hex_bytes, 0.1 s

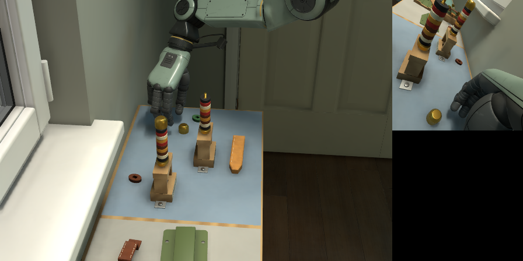R -62 770 1273, 0 100 0, -53 0 -85, 37, tips 20 28 149, 31 84 150, 8 84 150, -13 49 80. Camera 813, 0 54 84, 100 0 0

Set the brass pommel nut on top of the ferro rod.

8437FC81B800800800AFD8008008008008008008008008008007F17FF
